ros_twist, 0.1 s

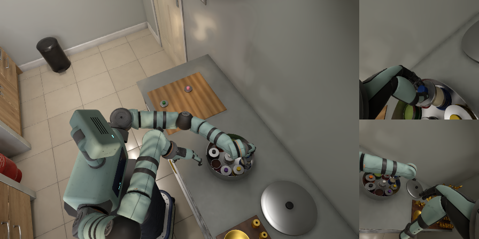R 404 20 367, 0 0 -100, 100 0 0, 81, tips 13 -10 103, 18 89 104, 3 90 105. L 682 177 112, -1 1 -100, -73 -69 0, 14, tips 13 -26 104, 17 -53 105, 4 -53 105. Base. Camera 489 -365 1232, -12 55 -82, 99 8 -9

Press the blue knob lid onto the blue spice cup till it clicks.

right_twist: {linear: {x: -0.002, y: 0.003, z: 0.001}, angular: {x: 0.00, y: 0.00, z: 0.00}}
right_gripper: {position: 0.081}
right_thumb: {thumb_x: 0.000, thumb_y: 0.000, thumb_z: 0.000}
right_index: {index_x: 0.000, index_y: 0.000, index_z: 0.000}
right_middle: {middle_x: 0.000, middle_y: 0.000, middle_z: 0.000}
left_twist: {linear: {x: -0.001, y: 0.005, z: 0.000}, angular: {x: 0.00, y: 0.00, z: 0.00}}
left_gripper: {position: 0.000}
left_thumb: {thumb_x: -0.005, thumb_y: 0.010, thumb_z: 0.005}
left_index: {index_x: 0.000, index_y: 0.000, index_z: 0.000}
left_middle: {middle_x: -0.003, middle_y: -0.012, middle_z: 0.008}
cmd_vel: {linear: {x: 0.000, y: 0.000}, angular: {z: 0.00}}
